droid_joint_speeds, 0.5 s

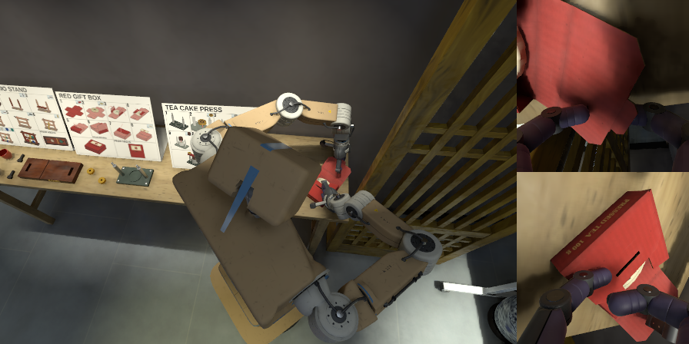R joints 84 8 -108 103 -41 -25 108, 353 53 45, 22 50 -83, 33 77 55, 0, tips 0 0 146, 0 12 108. L joints 88 4 -113 45 -58 24 -8, 508 115 29, 1 -26 -96, 83 53 -14, 22, tips 0 19 130, 0 -19 131. Torso joints 496. Base. Camera -91 -234 1148, 23 42 -88, 82 -56 -5

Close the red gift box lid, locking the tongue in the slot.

[0.00, 0.00, 0.00, 0.00, 0.00, 0.00, 0.00, 0.96, 0.000, 0.000, 0.000, 0.000, 0.000, 0.000, 0.00, -0.12, -0.12, -0.22, -0.01, 0.14, -0.05, 1.00, 0.000, -0.021, -0.009, 0.000, 0.033, -0.018, 0.000, 0.000, 0.000, 0.000]
